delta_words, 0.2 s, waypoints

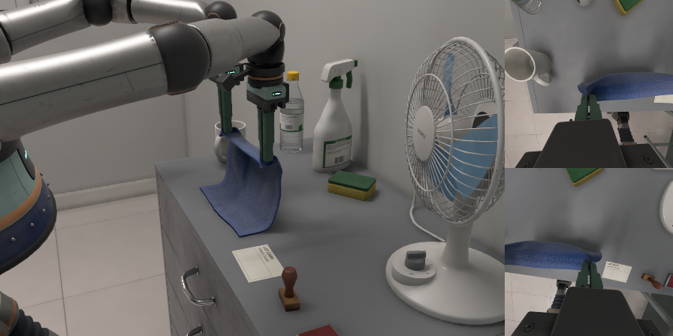R 24 359 880, 2 100 1, 45 1 -89, 3. L -60 358 1039, 2 100 1, 45 0 -89, 3. Camera 513, 0 40 91, 100 1 0

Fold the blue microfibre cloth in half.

R right 20 down 37 away 10 tipaway 2 tipright 5 close 1 L right 20 down 36 away 9 tipaway 2 tipright 4 close 3
